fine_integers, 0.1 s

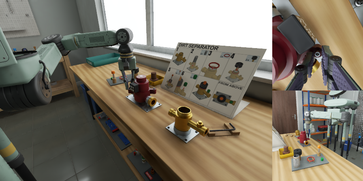R 638 -28 94, 0 0 -100, -65 76 0, 15. Base. Camera 178 -501 390, 65 61 -45, 65 -75 -7
63828,-2810,9437,10939,-29429,-9,1454,0,0,0

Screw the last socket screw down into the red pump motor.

63477,-2594,9437,18516,-25354,0,1455,-7,-2,1
